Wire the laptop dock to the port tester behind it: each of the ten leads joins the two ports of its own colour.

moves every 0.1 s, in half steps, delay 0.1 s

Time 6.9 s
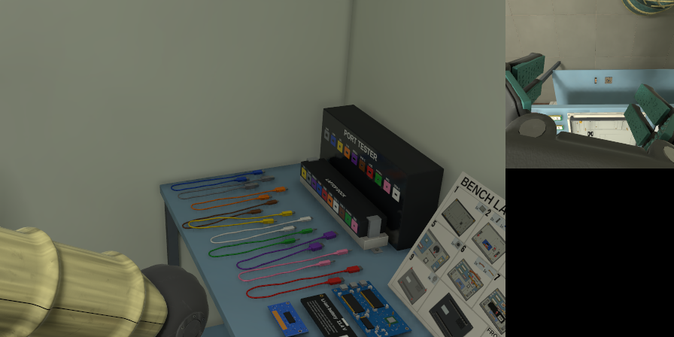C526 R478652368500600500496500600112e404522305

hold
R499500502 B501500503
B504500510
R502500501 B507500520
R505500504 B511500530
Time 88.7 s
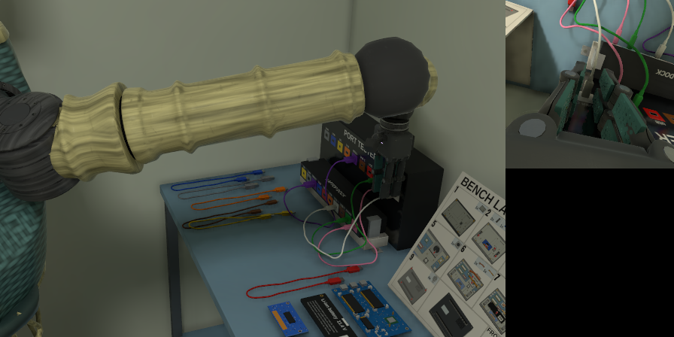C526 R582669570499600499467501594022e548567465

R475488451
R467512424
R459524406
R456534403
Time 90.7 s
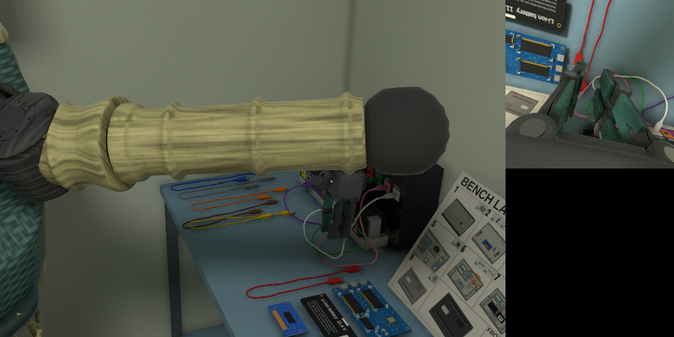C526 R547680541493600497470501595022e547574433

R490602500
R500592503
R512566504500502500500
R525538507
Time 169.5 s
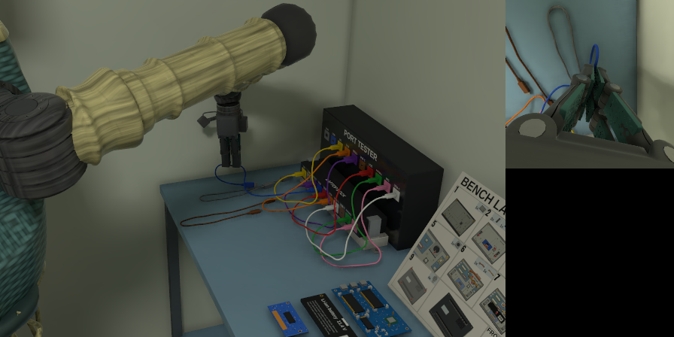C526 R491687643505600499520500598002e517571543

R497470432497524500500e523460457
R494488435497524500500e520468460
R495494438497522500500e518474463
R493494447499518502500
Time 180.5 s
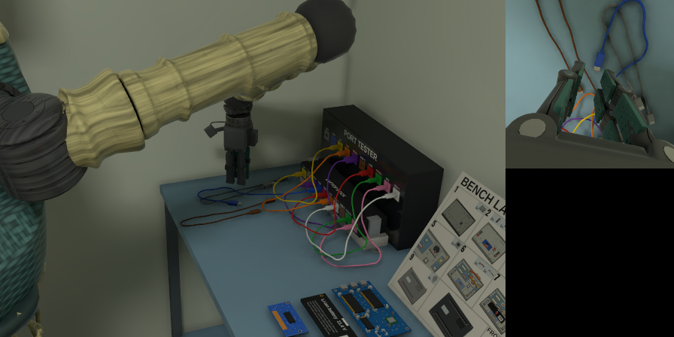C526 R495686617500600500527500596025e531564522

R475508519500494500500
R467532527500492500500
R465558526500492500500
R478574516
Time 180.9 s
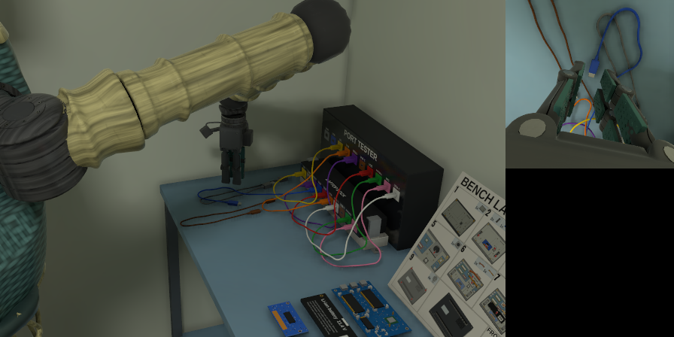C526 R491689620500600500523501597025e529567526

R492574507500498500500
R500558500
R498536499
R498516499
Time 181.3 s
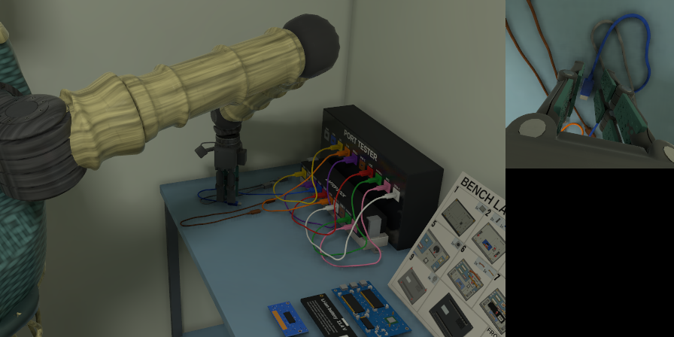C526 R488704622500600499521501598025e526576533

hold
hold
hold
hold
R499500502500500500474
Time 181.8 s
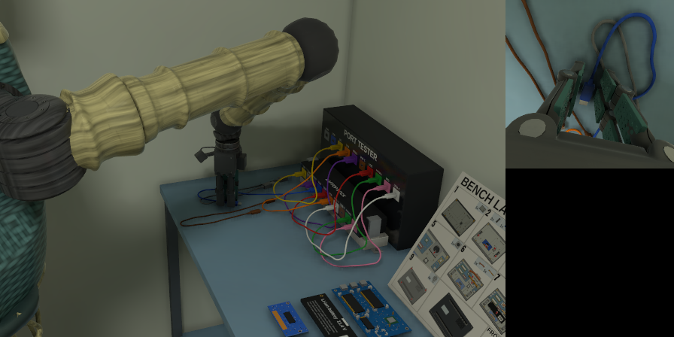C526 R488706622500600499521501598025e526577534

hold
hold
hold
hold
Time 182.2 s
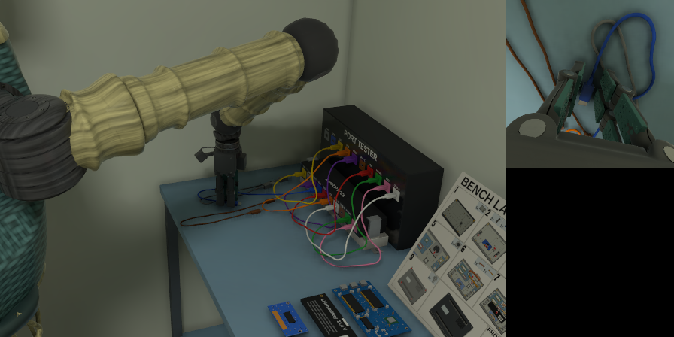C526 R488706622500600499521501598019e526577534

hold
R500492500
R500478500
R500452500
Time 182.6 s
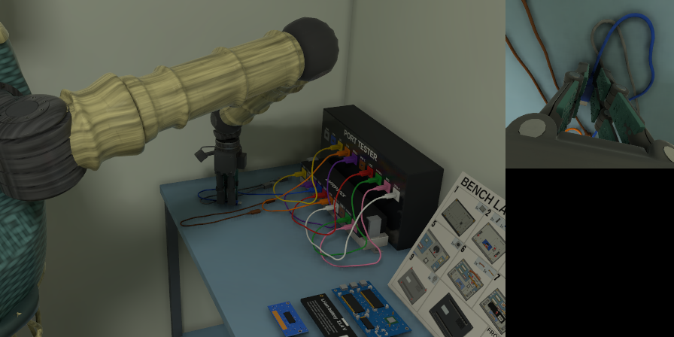C526 R488705622500600499521501598015e526577533

R498422499
R506396502500498500500
R521384506498494499500
R543392516497488500500
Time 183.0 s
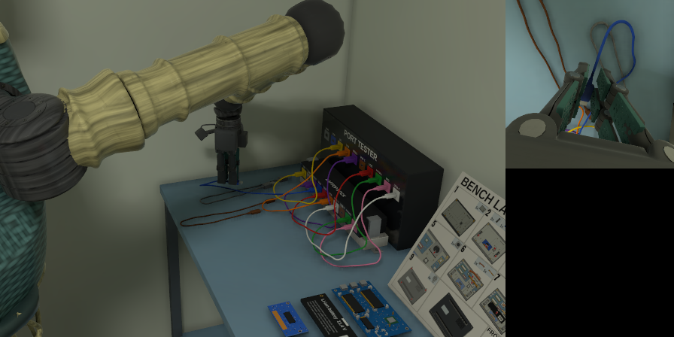C526 R490687623500600500520500598015e527568529

R568410529499480502500
R594440539500476500500
R607468544500472500500
R612486548501470498500
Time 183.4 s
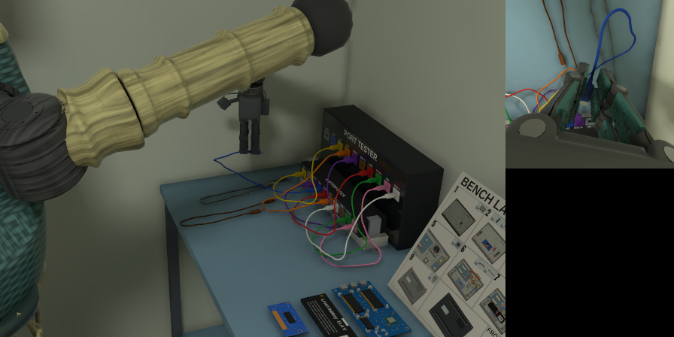C526 R506669629499600499505501600015e529562523

R612492548501468498500
R613494546501468498500
R613494546501470498500
R609500545502472497500
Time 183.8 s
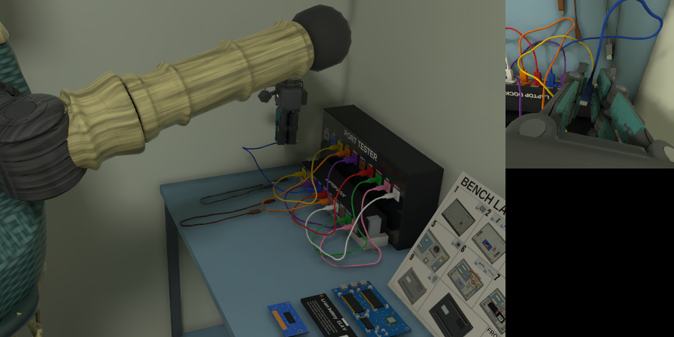C526 R531667639498600499481501598015e530569525

R598514543502476497500
R574522532500484497500
R547526521
R523518510
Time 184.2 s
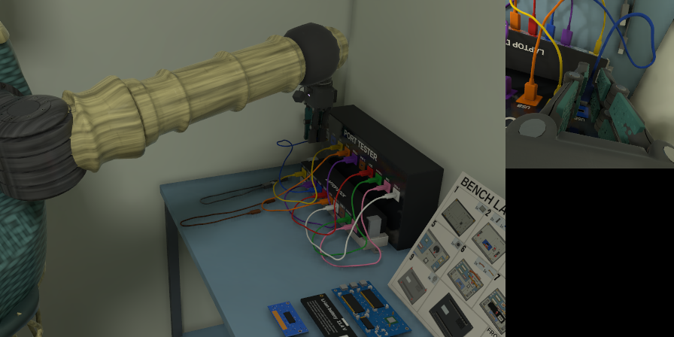C526 R550670646498600498467501594015e526579533

R506508505
R500502500501500498500
hold
hold
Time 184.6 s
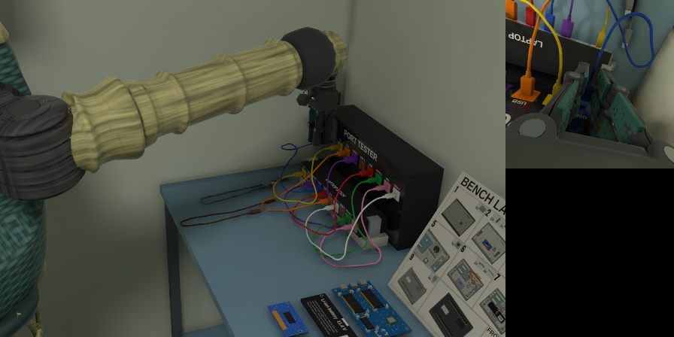C526 R552672647499600499467501594015e525582535

hold
R497498500
hold
R500498500
R506500502
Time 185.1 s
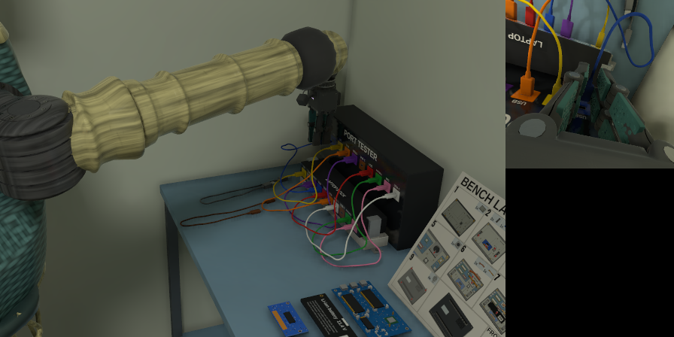C526 R552672647499600499467501594015e525582535

R509500504
R512500507
R517498508
R520500507
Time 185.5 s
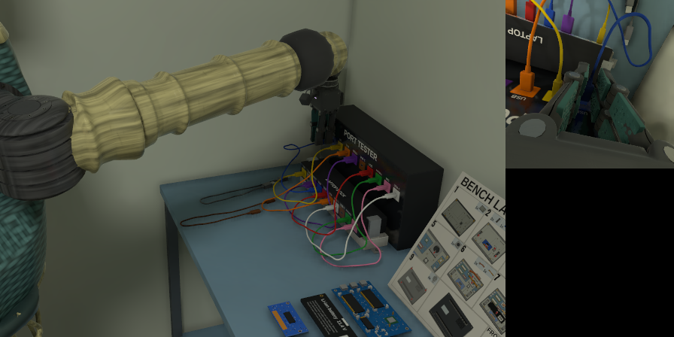C526 R554672648499600499467501594015e525583536

R521500509
R520500507
hold
R508500503
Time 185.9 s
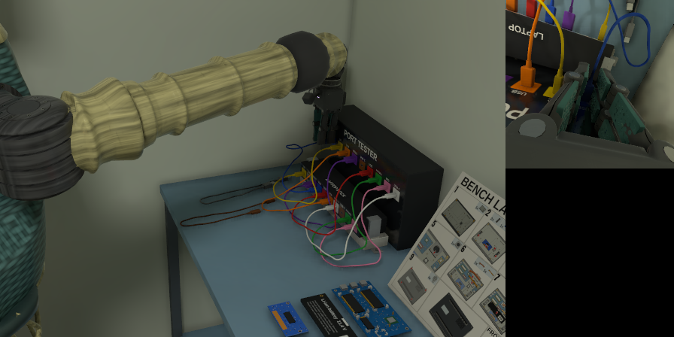C526 R555672648498600498467501594015e523585538

R503500502
R500500500
R498500499
hold
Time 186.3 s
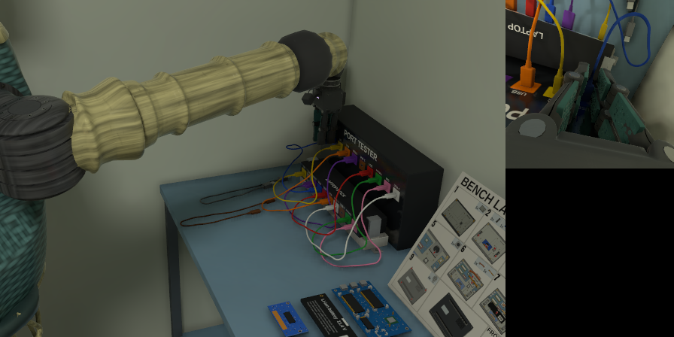C526 R555672648499600499467501594015e524584537

hold
R497500500500500500510
hold
hold
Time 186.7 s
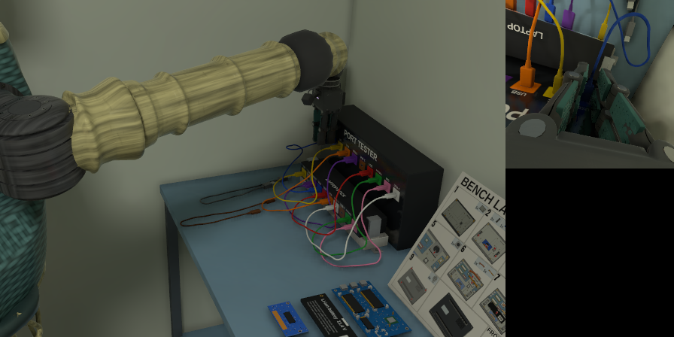C526 R555672648499600499467500594023e524583537

R500498500
R500494500
R500484500
R497472500
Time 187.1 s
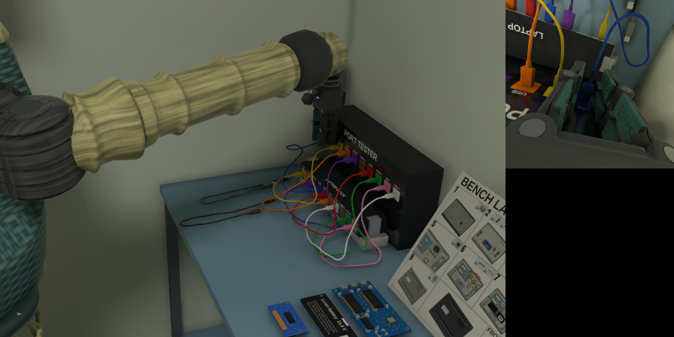C526 R555672648499600499467501594025e524583537

R493460500
R482460497
R462476496e503468490
R439496494
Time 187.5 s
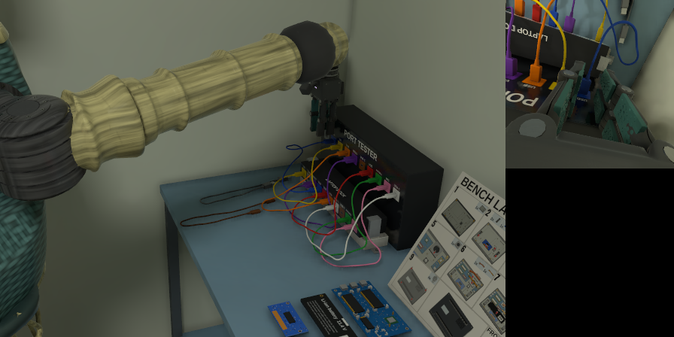C526 R552664648499600499467500594025e525579535

R413510492
R402516490
R406516491
R424512494
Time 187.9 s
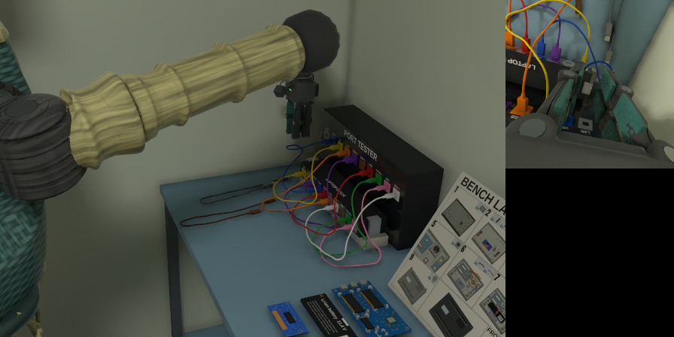C526 R534667646500600499467501594025e526573533

R448508495
R470504497
R488502499
R494500501
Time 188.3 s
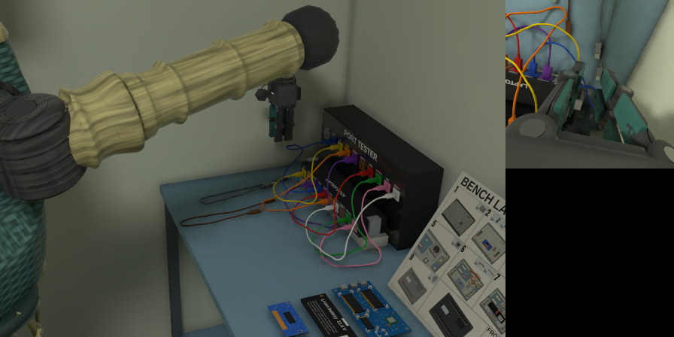C526 R524668646500600499467501594025e526571533

hold
hold
R490502497500494500500
R478506496500488500500
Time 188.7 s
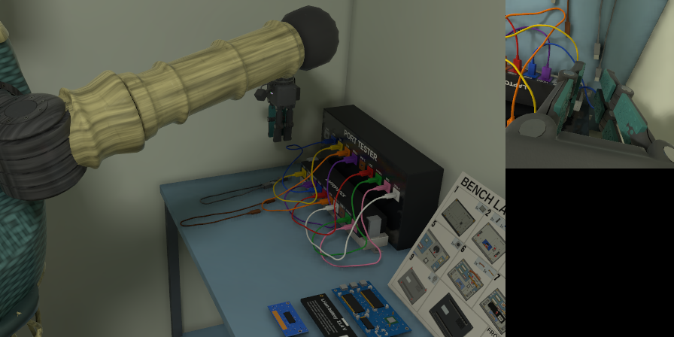C526 R524668646499600499466501594025e526571533

R460516492500478500500
R449532491500470500500
R458562493500474500500
R474588498500484500500
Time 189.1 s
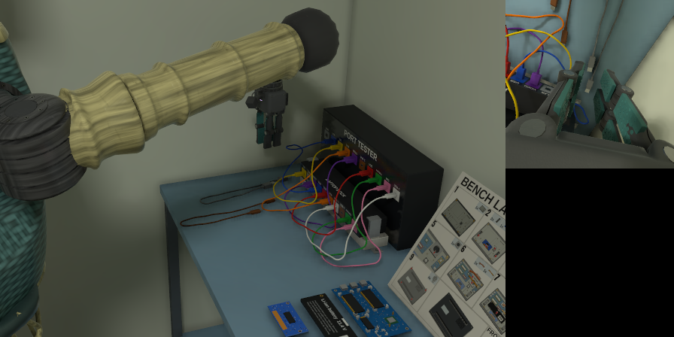C526 R515674644500600499450500587025e526572533

R488608499
R497608500
R498590499
R498568499
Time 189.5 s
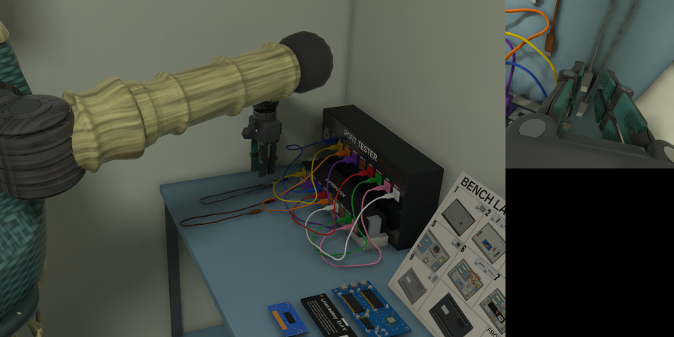C526 R513696644500600499446501584025e524584537

R498548499
R499530502
R500514500
hold
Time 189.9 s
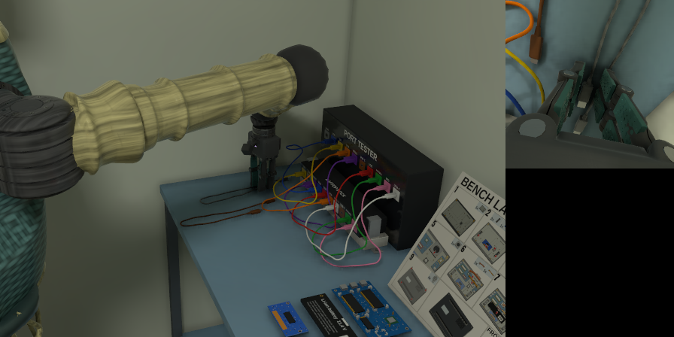C526 R513706644500600499446501584025e523591539

hold
hold
hold
R499500502500500500475
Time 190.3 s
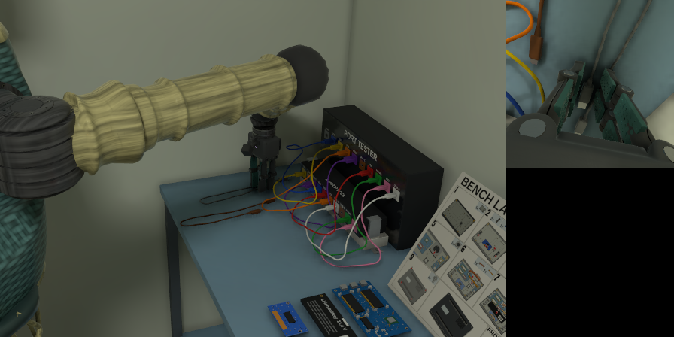C526 R513706644500600499446501584025e523591539

hold
hold
hold
R500496500
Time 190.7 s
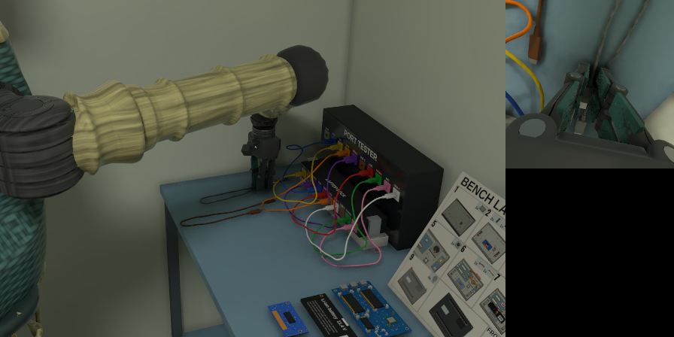C526 R513706644500600499446501584014e523591539

R500486500
R500472500
R498448499
R500430497
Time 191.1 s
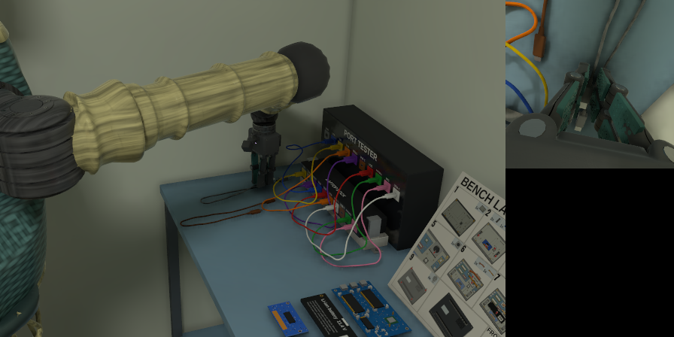C526 R513702644500600499446501584014e523590539

R509424489500506500500e511446479
R521434479500514500500
R541458463499524502500
R559484452499530502500
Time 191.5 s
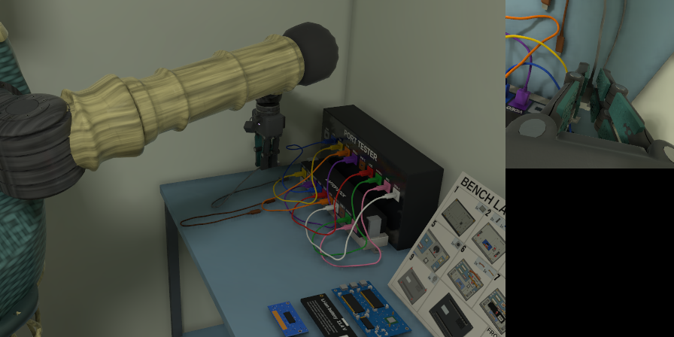C526 R516687641500600500453500588014e526579534

R570498461500524500500
R570506478500514500500
R549526492
R528544499498502499500
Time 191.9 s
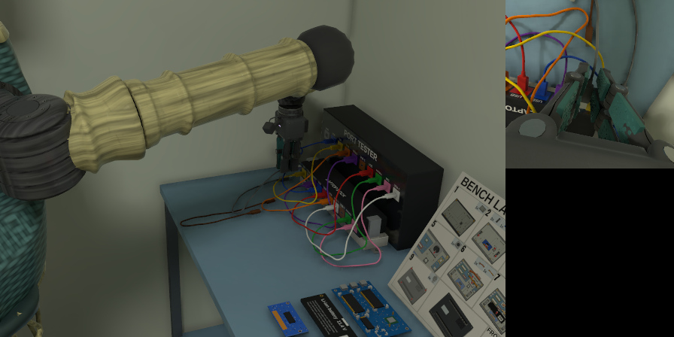C526 R531687633499600500467500594014e532578525

R512544501
R503532500
R498516499
hold
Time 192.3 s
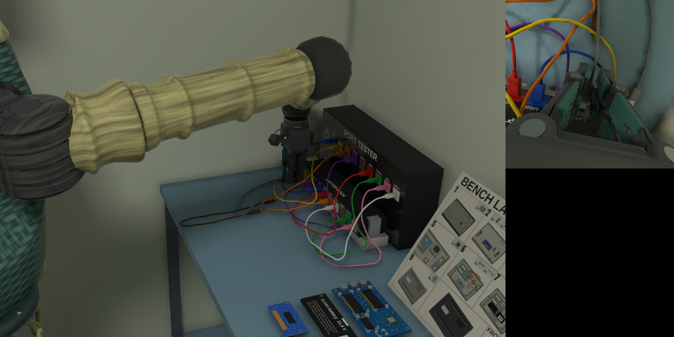C526 R533696633500600499467501594014e531584526

hold
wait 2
R504498501
R512498504
R518500506
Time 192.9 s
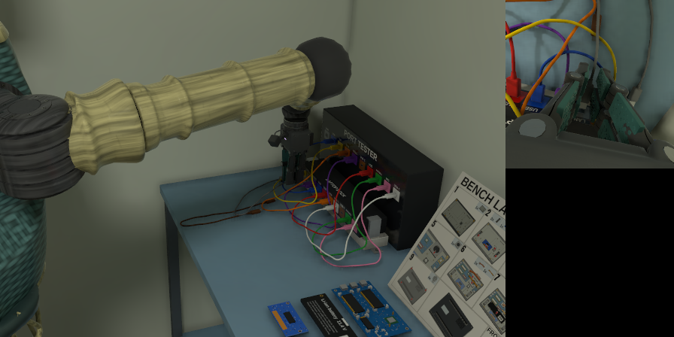C526 R534696633500600499467501594014e531584527

R520500507
R521498509
R521500509
R520500507
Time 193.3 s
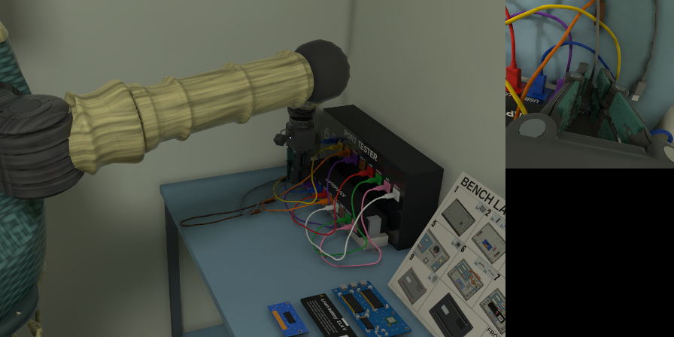C526 R537695635499600499467501594014e531586528

R514500505
R509500504
R503500502
R500500500
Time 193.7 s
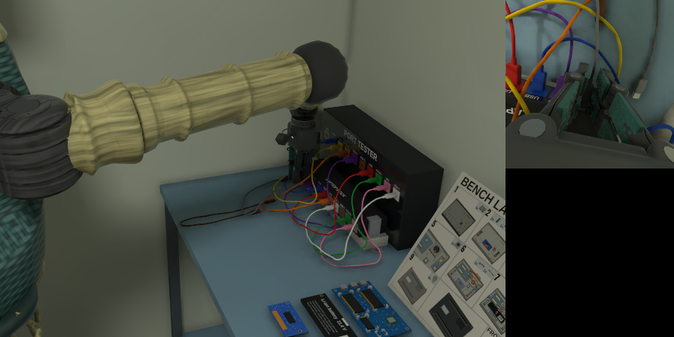C526 R538695635499600498467501594014e531586528

R498500499
hold
hold
R498498499500500500510
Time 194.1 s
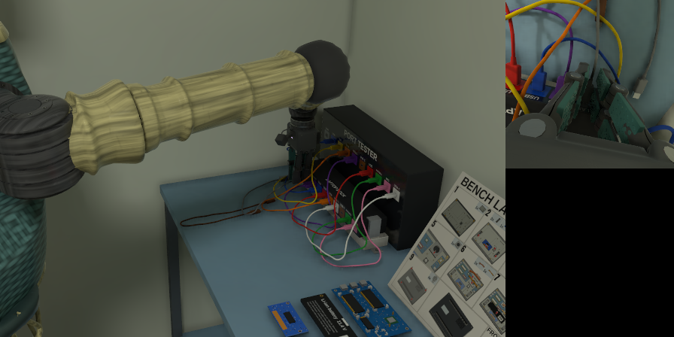C526 R538696635500600499467501594014e531586527

R498498499500500500506
hold
hold
R499494502
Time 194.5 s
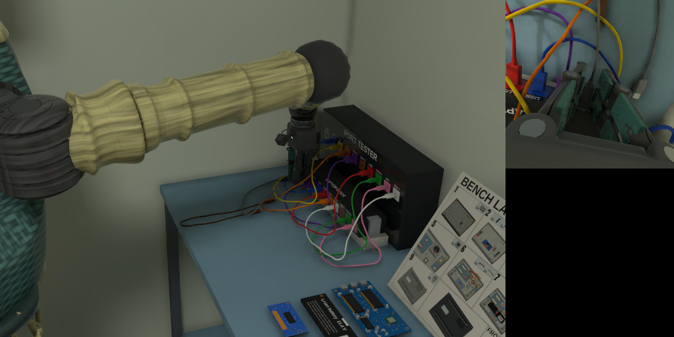C526 R538695635499600499467501594020e531586527

R499482502
R496468499
R491454498
R474456495
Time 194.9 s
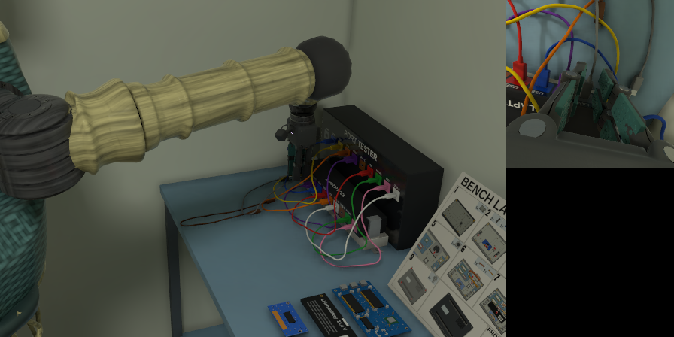C526 R537691635500600499467501594020e531584527

R447474490500498500500
R433490499500496500500
R431498521500494500500
R439504544500492500500
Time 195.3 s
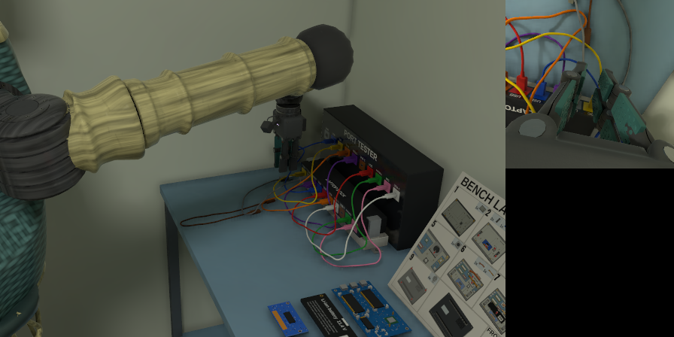C526 R526686634500600500465500594020e532578525

R453506562500492500500
R467506560500494500500
R480502543500494500500
R490500523
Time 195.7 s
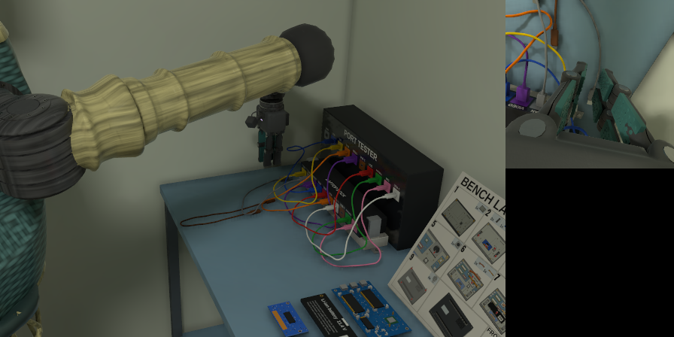C526 R517687646500600499460501592020e525580536

hold
hold
hold
R500510503500500500505
R504526508500498500500
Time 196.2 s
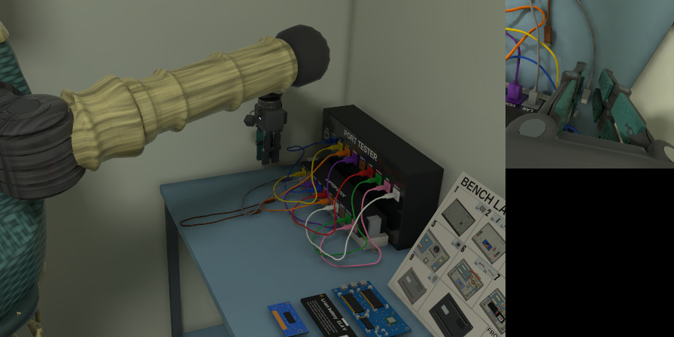C526 R516687648500600500459500591020e523581539

R511548519
R521562526500498500500
R531564526
R539556522
